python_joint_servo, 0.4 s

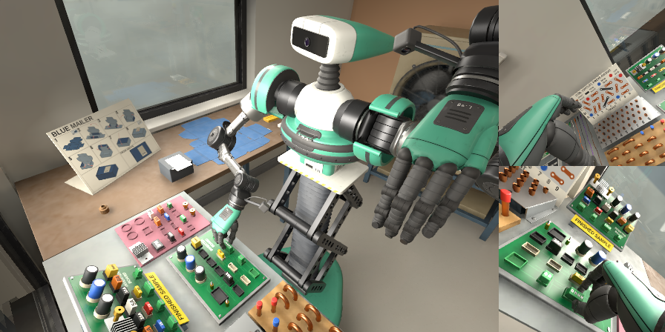R joints 32 36 -64 120 6 -83 70, 402 -54 32, 1 2 -100, 100 -1 1, 4, tips 16 33 125, 16 60 126, 7 44 68, -10 41 61, -22 41 55. L joints 116 70 -61 92 85 -105 21, 438 388 539, 0 0 -100, -100 0 0, 96, tips 15 12 123, 21 -106 124, 4 -106 125, -13 -107 122, -28 -104 102. Torso joints 307. Base. Camera 775 449 783, -56 -60 -57, -73 69 0
right.servo_j([0.557, 0.625, -1.122, 2.094, 0.106, -1.453, 1.217])
right.gripper.move(0.004)
right.move_thumb(0.016, 0.033, 0.125)
right.move_index(0.016, 0.060, 0.126)
right.move_middle(0.007, 0.044, 0.068)
right.move_ring(-0.010, 0.041, 0.061)
right.move_little(-0.022, 0.041, 0.055)
left.servo_j([2.018, 1.215, -1.057, 1.607, 1.487, -1.840, 0.358])
left.gripper.move(0.096)
left.move_thumb(0.015, 0.012, 0.123)
left.move_index(0.021, -0.106, 0.124)
left.move_middle(0.004, -0.106, 0.125)
left.move_ring(-0.013, -0.107, 0.122)
left.move_little(-0.028, -0.104, 0.102)
torso.move(0.307)
base.move(0.000, 0.000, 0.000)

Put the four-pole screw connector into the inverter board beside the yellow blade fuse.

right.servo_j([0.591, 0.688, -1.040, 2.141, 0.212, -1.467, 1.158])
right.gripper.move(0.011)
right.move_thumb(0.016, 0.028, 0.125)
right.move_index(0.015, 0.066, 0.126)
right.move_middle(0.007, 0.044, 0.070)
right.move_ring(-0.010, 0.041, 0.063)
right.move_little(-0.022, 0.041, 0.056)
left.servo_j([2.018, 1.214, -1.057, 1.607, 1.487, -1.840, 0.359])
